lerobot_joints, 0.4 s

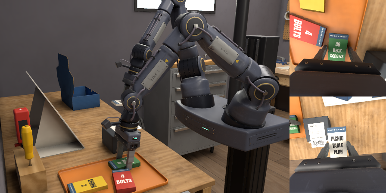R joints -35 17 -33 127 -32 22 29, 415 -203 160, 34 0 -94, 0 -100 0, 57. L joints -32 63 -26 86 2 32 17, 544 60 22, 14 0 -99, 2 -100 0, 70. Torso joints 584. Base. Camera 886 851 494, -45 -85 -26, -88 47 1
{"right_j1.pos": -34.6, "right_j2.pos": 17.0, "right_j3.pos": -32.5, "right_j4.pos": 127.4, "right_j5.pos": -32.3, "right_j6.pos": 21.9, "right_j7.pos": 29.5, "right_grip.pos": 52, "left_j1.pos": -31.6, "left_j2.pos": 62.9, "left_j3.pos": -25.6, "left_j4.pos": 86.3, "left_j5.pos": 1.9, "left_j6.pos": 32.2, "left_j7.pos": 17.4, "left_grip.pos": 63, "t1.pos": 583.9, "forward.pos": 0.0, "left.pos": 0.0, "turn_left.pos": 0.0}

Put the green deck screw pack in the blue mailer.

{"right_j1.pos": -34.6, "right_j2.pos": 17.0, "right_j3.pos": -32.5, "right_j4.pos": 127.3, "right_j5.pos": -32.3, "right_j6.pos": 21.9, "right_j7.pos": 29.5, "right_grip.pos": 41, "left_j1.pos": -31.8, "left_j2.pos": 63.0, "left_j3.pos": -25.7, "left_j4.pos": 86.4, "left_j5.pos": 1.7, "left_j6.pos": 32.0, "left_j7.pos": 17.4, "left_grip.pos": 43, "t1.pos": 583.9, "forward.pos": 0.0, "left.pos": 0.2, "turn_left.pos": 0.0}
